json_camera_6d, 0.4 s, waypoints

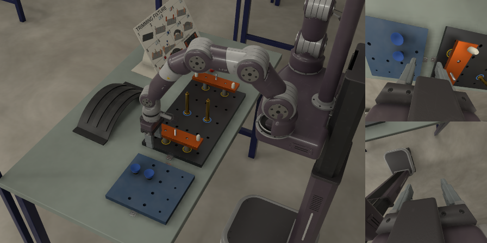R 585 -362 1845, 0 72 70, 46 -62 64, 74. L -112 70 1641, 1 71 70, 45 -63 63, 52. Base. Camera 1320, 0 -72 -69
{"right": {"position": [0.585, -0.362, 1.845], "rotation": [-0.888, -0.319, 0.330, 0.459, -0.620, 0.636], "gripper": 0.074}, "left": {"position": [-0.112, 0.070, 1.641], "rotation": [-0.890, -0.309, 0.334, 0.455, -0.627, 0.633], "gripper": 0.052}, "base": [0.000, 0.000, 0.000]}

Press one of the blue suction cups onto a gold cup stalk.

{"right": {"position": [0.585, -0.362, 1.845], "rotation": [-0.888, -0.319, 0.331, 0.459, -0.621, 0.635], "gripper": 0.074}, "left": {"position": [-0.175, 0.134, 1.613], "rotation": [-0.890, -0.312, 0.331, 0.455, -0.619, 0.640], "gripper": 0.055}, "base": [0.000, 0.000, 0.000]}
